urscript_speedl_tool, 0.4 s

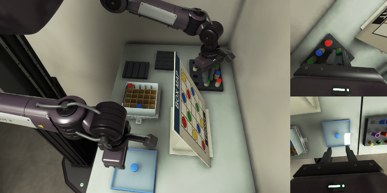R -94 566 203, -1 100 0, -11 0 -99, 46. L 232 654 566, 10 98 -17, -84 0 -54, 19. Base. Camera 708, -4 80 59, 100 5 0

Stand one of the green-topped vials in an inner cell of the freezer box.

speedl(in_tool([0.000, 0.000, 0.000, 0.00, 0.00, 0.00]), a=5) # right
rq_move(149) # right
speedl(in_tool([0.003, 0.001, -0.023, 0.00, 0.00, 0.00]), a=5) # left
rq_move(221) # left
set_base([0.000, 0.000, 0.000])
